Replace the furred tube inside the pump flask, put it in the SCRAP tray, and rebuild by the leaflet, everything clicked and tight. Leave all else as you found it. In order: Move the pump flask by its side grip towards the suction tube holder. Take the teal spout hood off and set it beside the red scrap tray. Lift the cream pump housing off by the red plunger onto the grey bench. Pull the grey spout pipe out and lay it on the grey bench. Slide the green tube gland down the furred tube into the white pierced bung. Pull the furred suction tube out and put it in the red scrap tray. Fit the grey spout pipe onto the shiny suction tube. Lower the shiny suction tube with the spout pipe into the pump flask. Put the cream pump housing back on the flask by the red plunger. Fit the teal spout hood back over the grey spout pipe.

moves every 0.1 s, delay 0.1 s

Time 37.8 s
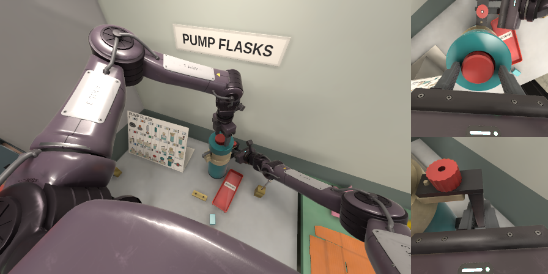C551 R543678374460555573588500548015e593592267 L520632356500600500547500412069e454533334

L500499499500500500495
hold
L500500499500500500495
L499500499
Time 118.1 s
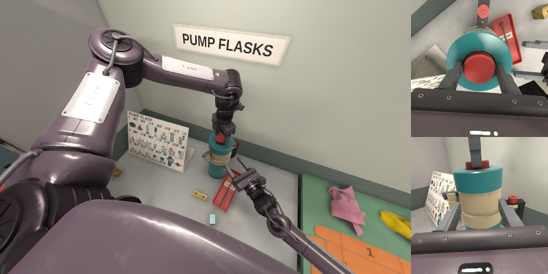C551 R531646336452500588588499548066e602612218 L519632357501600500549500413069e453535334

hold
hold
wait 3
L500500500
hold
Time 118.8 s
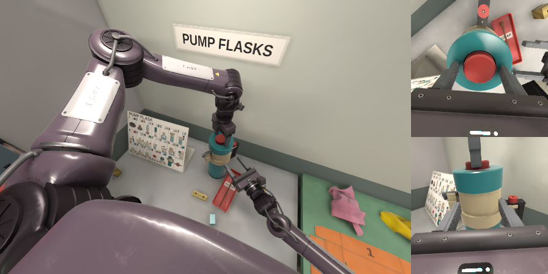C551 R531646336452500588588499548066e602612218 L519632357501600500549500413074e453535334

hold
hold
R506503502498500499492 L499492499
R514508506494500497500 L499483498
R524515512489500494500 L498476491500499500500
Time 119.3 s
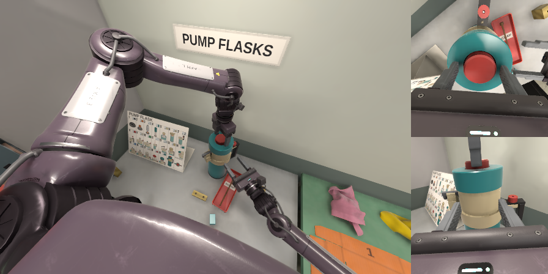C551 R532647337452502588588499548066e602612218 L519631357500600500549500413074e453534334

R530522519485500492500 L496474482500497500500e493485495
R530526526482500490492 L493481470500493500500
R526528532480500489500 L490493458500490500500
R518527535481501490500 L489504453500488500500
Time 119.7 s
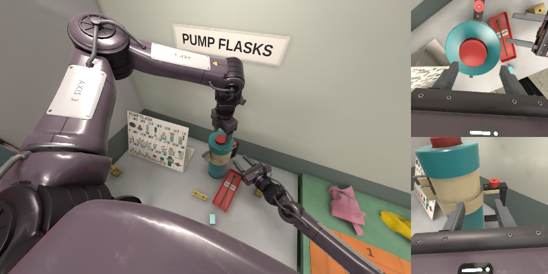C551 R543656345453525585588500548050e607607224 L518622350501600500553500415074e448529332

R511524534484501491500 L489510453499488500492
R506518526488500493500 L490518454499487500500
R504511517492500495500 L492525457500486500500e503513505
R502505507496500497500 L494532462500486500492e508517506
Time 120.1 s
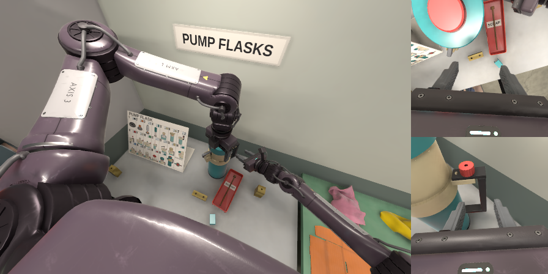C551 R550667360459550576588500548050e604604240 L514626329501600500568500427069e444532333

L496538468500487500492e514522506
L498543472499487500493
L498544475499487500500
L497544477500487500500
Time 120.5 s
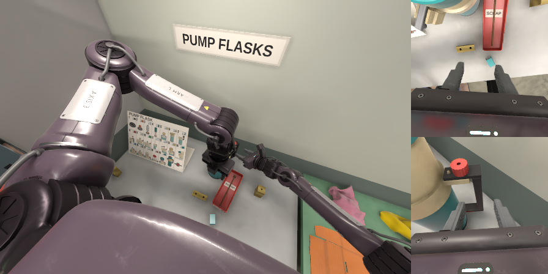C551 R550669362460554574588500548050e603604243 L512643315500600500582500442054e448541336

L498544477500487500500
L498544477500487500500
L498544476500487500500e516532499
L498544476500487499500
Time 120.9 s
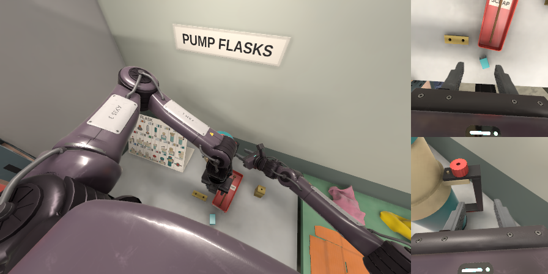C551 R550668362460554574588500548050e603604243 L511663305500600500592500460054e456556337

L498544477501487499500
L497544477501487500500
L497543477500487500500
L498541478500488500500
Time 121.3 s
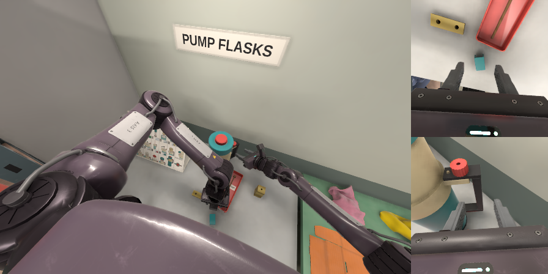C551 R550669362460554574588500548050e603604243 L510683295500600500598500479054e462572334

L498537480500489499500e508529488
L498528484500492499500
L499518490500495500500
L499509495500497500500
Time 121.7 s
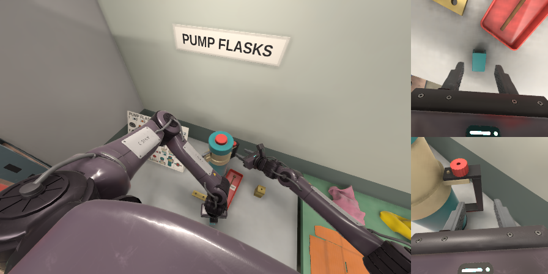C551 R550668362460554574588500548050e603604243 L509699287500600500600500495054e465585329

hold
hold
hold
hold
L499507499e496508497
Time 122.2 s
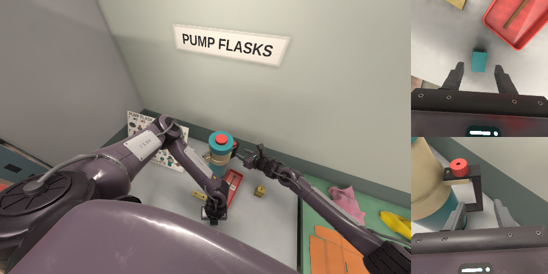C551 R550668362460554574588500548050e603604243 L509701286500600500600500498054e465587328

L499515499e492515494
L499519499e495516492
L499520499
L499519498
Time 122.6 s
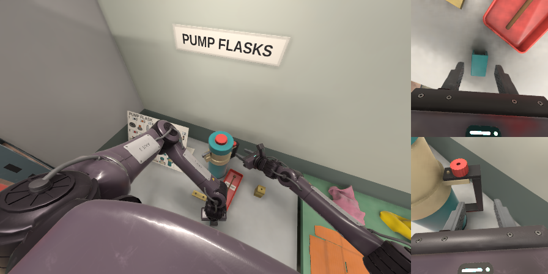C551 R550668362460554574588500548050e603604243 L509707286500600500600500498054e464592326

L499516498e499511493
L500509499e498508496
L499503500e499503499
hold
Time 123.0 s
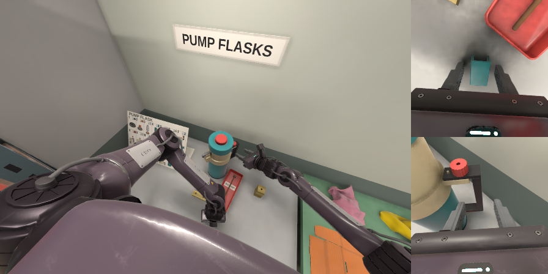C551 R550668362460554574588500548050e603604243 L509714285500600500600500498054e463597323

L499499499500501500492
hold
hold
hold
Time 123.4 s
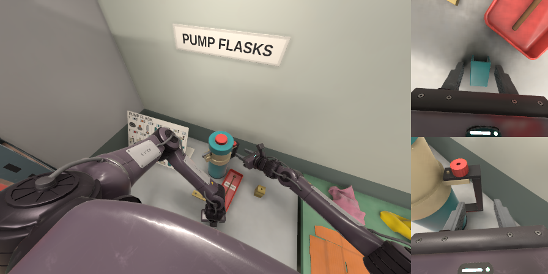C551 R550668362460554574588500548050e603604243 L509714285500600500600500497054e463597323

L500500500500500500492
hold
L499499499500499500492
L499499499
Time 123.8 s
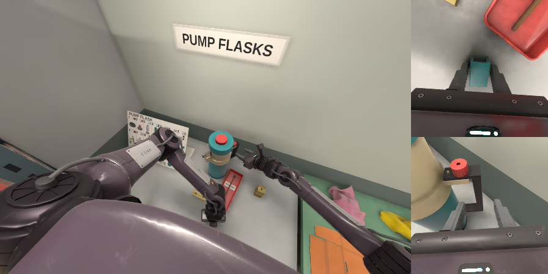C551 R550668362460554574588500548050e603604243 L509714285500600500600500497039e464597323

L499500499500500500492
hold
hold
hold
R496503504 L499491499500500500492
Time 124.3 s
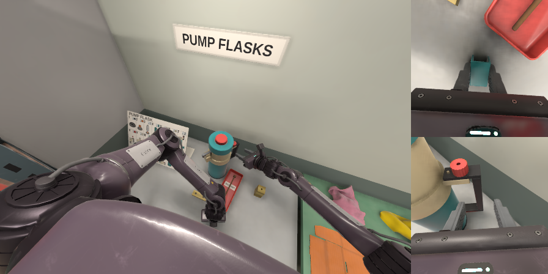C551 R550668362460554574588500548050e603604243 L509714285500600500600500498029e463597323

R493507509 L499481500
R491510513 L499468501
R490512515499500500500 L499457502
R489512516 L498450505
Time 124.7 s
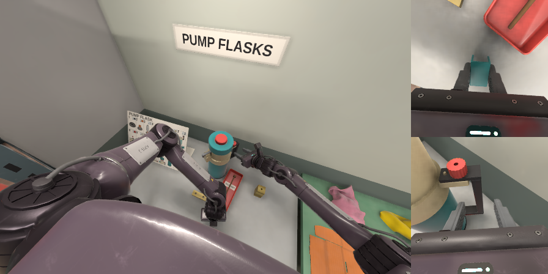C551 R548671366460554574588500548050e599605247 L509706285500600500600500498028e461593326

R490511516 L497449510500502500500e491470515
R491510513 L496451517500509500500
R493508510500500500492 L494453524500517500500
R496504505 L493457530500522501500
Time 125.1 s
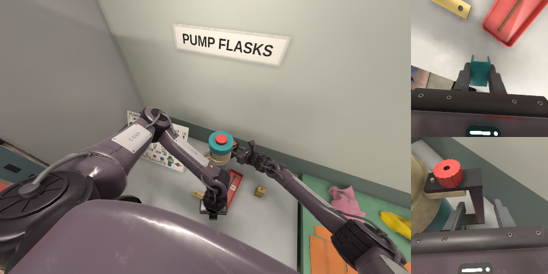C551 R544677373460555574588500548050e591606255 L508684290501600500600499492028e457580332

L492461535501524501500
L492464537501524500500
R500499498500500500492 L492465538500523500500
L492465539500523500500
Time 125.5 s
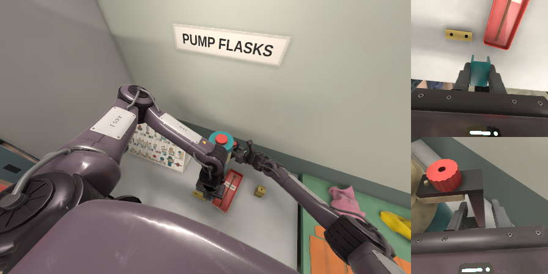C551 R543678374460555573588500548042e589607257 L505667305500600501591500458028e447564336

R500499499500500500492 L492465539500523500500e479469498
Re496501502 L492465539500523500500e481470496
R500499499500500500492 L492466539500523500500
L492470536501522501500
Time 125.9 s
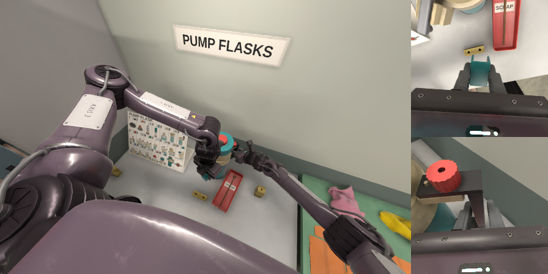C551 R543679374460555573588500548026e589607256 L502652323501600500571499429028e436550335

R500498499501500500492 L494474532501519500500
L495484527500512500500
R500499498500500500494 L495493522500505500500
L496499518
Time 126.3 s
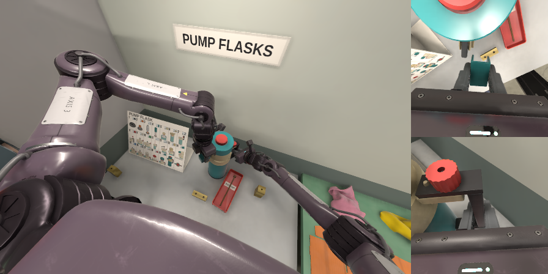C551 R543678374460555573588500548015e589607256 L499641337501600500549500413028e430543333

R500499498500500500494 L497501515
L498501508
hold
hold
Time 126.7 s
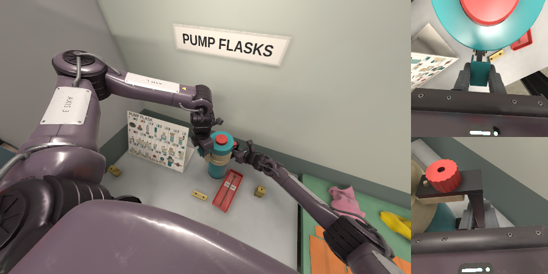C551 R543678374460555573588500548015e589607256 L497641344501600500548500412028e429543333

hold
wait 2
L501499498
R501498497
L501499498
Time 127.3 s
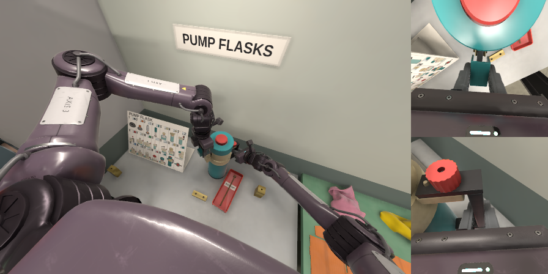C551 R543678374460555573588500548015e589607256 L497641344501600500548500413028e430543333

hold
hold
hold
R500500498 L503502500
R500501497 L506506502500501501500
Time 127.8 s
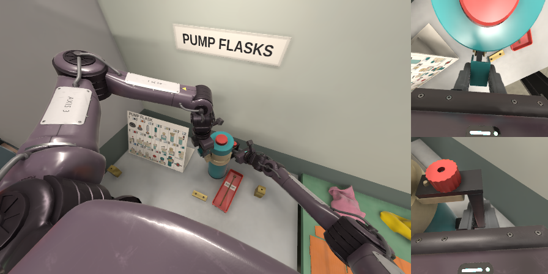C551 R544678374460555573588500547015e589607256 L498641344501600500548500413028e430543333

L506508502
L504507501
R500501497 L502506499
L500506499
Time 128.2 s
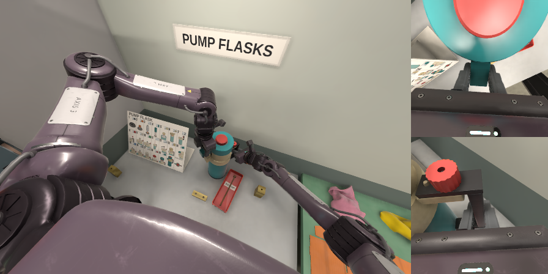C551 R543678374460555574588501547015e589607256 L500644345500600500548500412028e433545334

L500507499
L500507499
L500506498
L500506498
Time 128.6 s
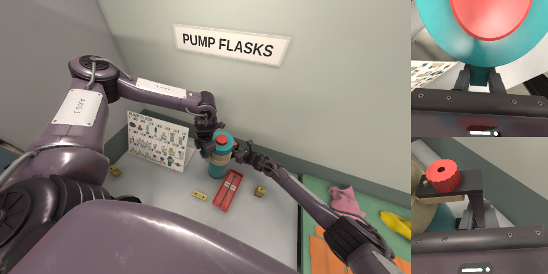C551 R544678374460555574588501547015e589607256 L500648345500600500548500412028e434546334

L501506499
L501506499
L500506499
L500507499
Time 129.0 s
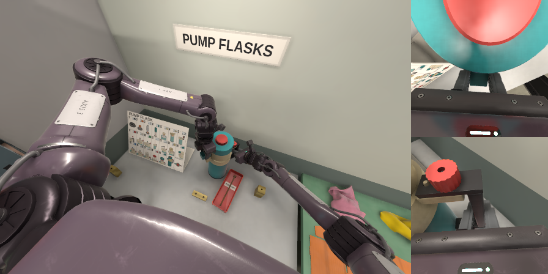C551 R544678374460555574588501547015e589607256 L500651345500600500548500412028e435548335

L500508498
R500501497500499500500 L499509497e506502501
Re497500502 L500513497
L500517497
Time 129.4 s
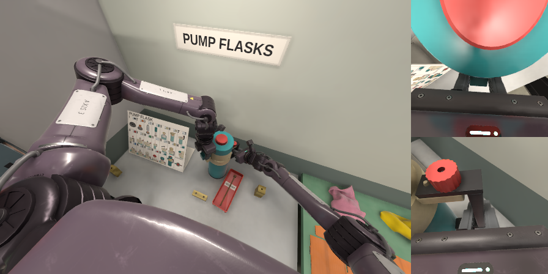C551 R544677375460555574588500547015e590607257 L501651346500600501548501412028e436548336

L500517498
hold
hold
L500512498
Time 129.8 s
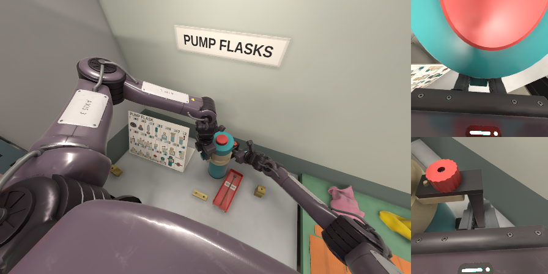C550 R544678375460555574588500547015e589607258 L501653347500600501548501412028e437548337

R500502498 L500508498
R500502498 L500504498
L500500498
L499499498
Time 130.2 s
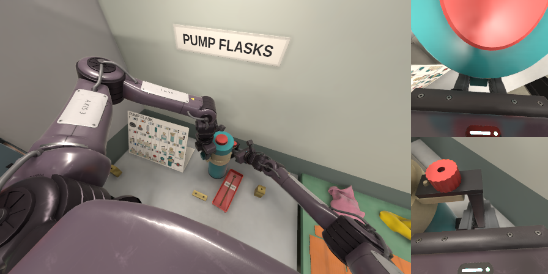C551 R544678375460555574588500548015e589607257 L500652346500600500548500412028e436548335

hold
hold
R500499498500500500500
hold
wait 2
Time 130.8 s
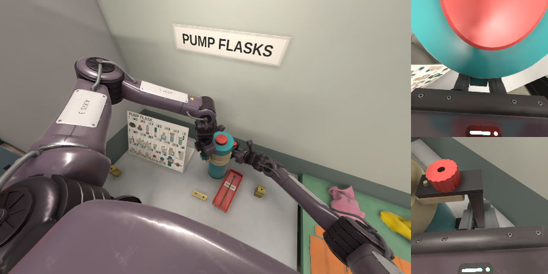C551 R543678374460555574588500548015e589607256 L500652346500600500548500412028e436548335

R500499499500500500535 L500499498500500500519
hold
hold
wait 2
L500500499
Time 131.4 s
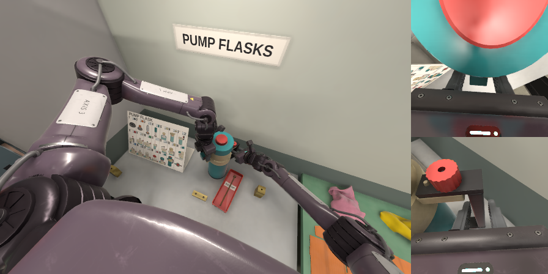C551 R543678374460555573588500548038e589607256 L500652345500600500548500412047e436548335

hold
hold
hold
hold
R503496492 L500492498
